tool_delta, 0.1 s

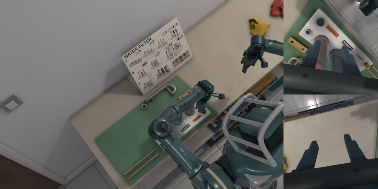R 392 1330 829, 0 100 0, -78 0 -62, 54. L 130 1378 639, -4 100 2, -35 0 -94, 42. Base. Camera 2393, -12 88 47, 99 13 0

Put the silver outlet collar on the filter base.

R500500500 L465516474501497516500
